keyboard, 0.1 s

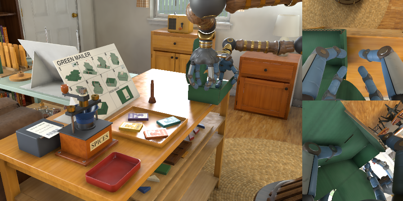R 363 480 1519, -37 55 -75, -24 -84 -49, 121, tips 0 -50 178, 85 -1 177, 0 90 179, -90 -1 178. L 247 436 1302, 0 100 0, 31 0 -95, 50, tips 0 35 179, 35 0 179, 0 -35 179, -34 0 178. Base. Camera 537, 0 37 93, 100 0 0

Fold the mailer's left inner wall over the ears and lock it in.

R> z13 L> f3 x1
